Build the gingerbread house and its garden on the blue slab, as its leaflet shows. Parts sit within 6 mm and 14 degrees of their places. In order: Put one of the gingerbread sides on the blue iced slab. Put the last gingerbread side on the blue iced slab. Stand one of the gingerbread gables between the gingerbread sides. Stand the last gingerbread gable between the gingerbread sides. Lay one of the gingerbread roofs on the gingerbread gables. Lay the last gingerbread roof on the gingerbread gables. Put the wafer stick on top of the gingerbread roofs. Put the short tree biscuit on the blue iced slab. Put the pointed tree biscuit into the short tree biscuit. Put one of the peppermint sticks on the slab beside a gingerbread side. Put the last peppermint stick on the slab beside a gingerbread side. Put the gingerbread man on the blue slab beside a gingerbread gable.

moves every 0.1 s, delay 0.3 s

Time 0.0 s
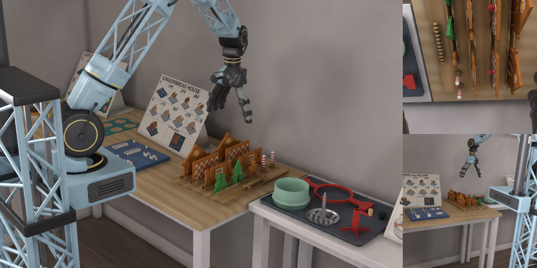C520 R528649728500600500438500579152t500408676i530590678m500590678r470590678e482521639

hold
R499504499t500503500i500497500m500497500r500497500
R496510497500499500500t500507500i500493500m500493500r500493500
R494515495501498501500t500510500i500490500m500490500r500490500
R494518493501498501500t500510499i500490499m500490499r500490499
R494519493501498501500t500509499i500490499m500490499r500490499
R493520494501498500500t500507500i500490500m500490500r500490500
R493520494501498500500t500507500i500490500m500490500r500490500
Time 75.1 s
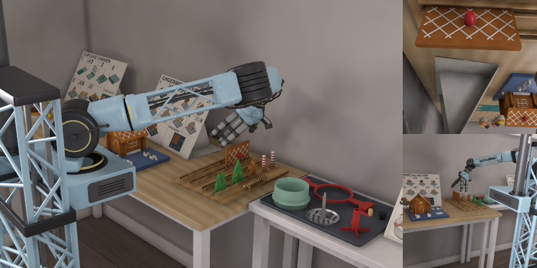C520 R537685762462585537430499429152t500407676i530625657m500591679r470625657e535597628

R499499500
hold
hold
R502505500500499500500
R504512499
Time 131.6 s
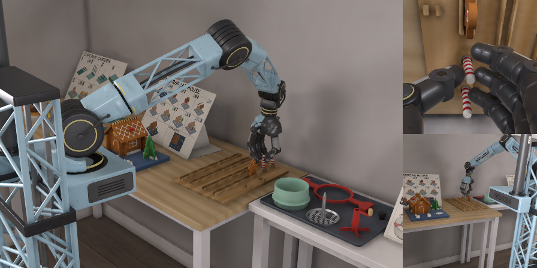C520 R562701745494600506429491570009t500483676i530509677m500515679r470509677e520573652

R488480503500499500500i500499500r500499500
R476481506m500491497
R461483509500498501500
R451486511500498501500e486478502
R446488513500498501500
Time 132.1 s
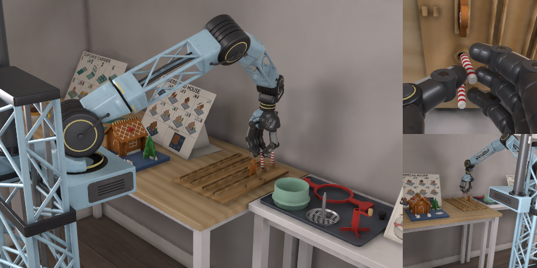C520 R559694746494600506429491570008t500485675i530507677m500516679r470507677e519569652

R445489514500498501500
R445489513500498501500
R446489513501498501500
R446489512501498501500
R446489513500498501500
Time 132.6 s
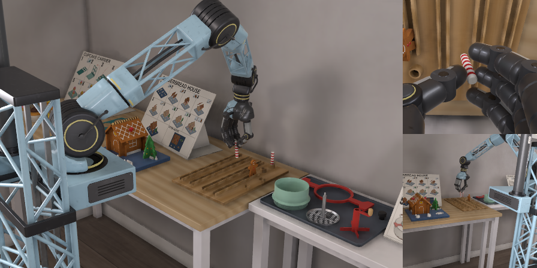C520 R533687752493600506426491567007t500485675i530507677m500515679r470507677e510557654

R446488513500498501500
R446488513500498501500
R447489513500498501500e483489510
R446489513500498501500
R446489512500497502500
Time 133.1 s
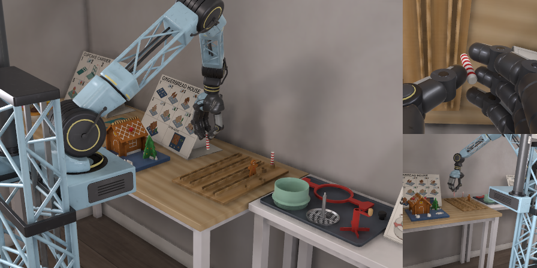C520 R504682759492599507424489565007t500485675i530507677m500515679r470507677e499547659

R446488513
R447489513501498501500
R446489513501498501500
R446489512500498501500
R446488512500498501500
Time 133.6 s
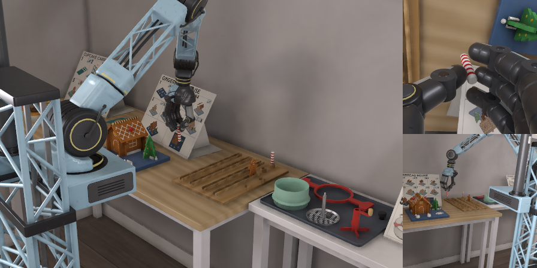C520 R475676766490599507422488561007t500485675i530507677m500515679r470507677e489540666

R446489513501498501500
R446489513501498501500
R446488513500498501500
R446488513500498501500
R446489513501497501500
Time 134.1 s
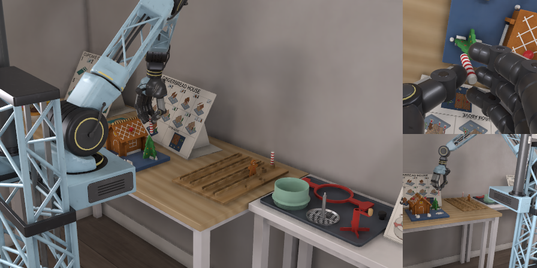C520 R447670772489599508420487558007t500485675i530507677m500515679r470507677e476536673

R446489512e479500515
R446489512501498501500
R447490513501498501500m500490496
R448494513500498501500
R451501512500498501500
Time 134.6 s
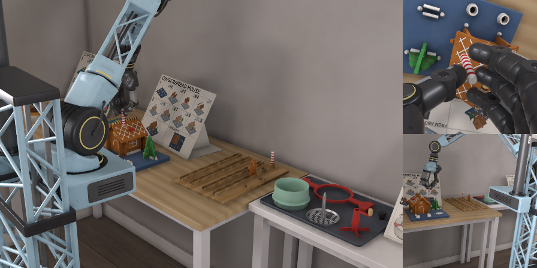C520 R418664779488599508418486555007t500485675i530507677m500515679r470507677e463534681

R463517508
R476530505501499500500
R489538502
R496539501
R500539500
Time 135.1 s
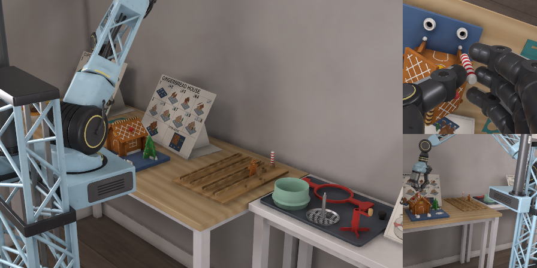C520 R394667785487599507416485553007t500485675i530507677m500515679r470507677e451538691

R500537499
R501531499
R500522499
R500511500
hold
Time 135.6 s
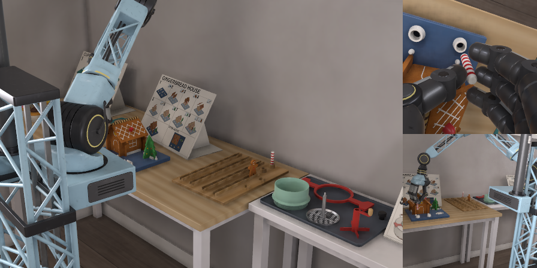C520 R392687785487599508416485552007t500485675i530507677m500515679r470507677e449547700

hold
hold
hold
R501504498
R502508496501500501500
R502509496e505504501
